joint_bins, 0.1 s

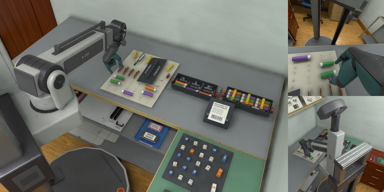R joints -24 79 45 5 -104 -137, 448 166 82, 19 -29 -94, -94 21 -25, 21, tips 15 19 122, 15 76 123, 6 36 87, -9 32 79, -18 32 70. Torso joints 692. Base. Camera -63 -805 1030, 40 55 -73, 80 -60 -2

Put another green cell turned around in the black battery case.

122 125 133 115 124 112 59 128 128 128 128 128 128 128 128 128 128 128 128 128 128 128 128 128 128 128
